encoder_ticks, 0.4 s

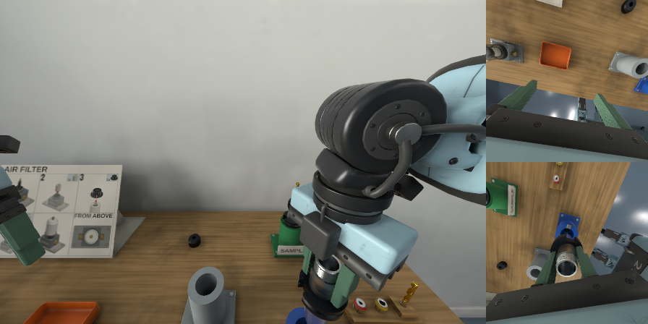R joints 152 34 -92 119 -56 92 -33, 358 -111 251, 0 0 -100, -88 -47 0, 36. L joints 150 70 -86 116 -62 115 -127, 371 351 283, -1 -1 -100, 0 -100 1, 110. Torso joints 399. Head 0 22. Camera 210 0 481, 93 0 -37, 0 -100 0
3776,2436,1003,3403,1406,3092,1668,36,3751,2839,1072,3366,1339,3356,605,110,399,2048,2293

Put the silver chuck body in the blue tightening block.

3720,2440,958,3473,1324,3022,1707,0,3753,2839,1073,3366,1340,3357,606,110,398,2048,2292
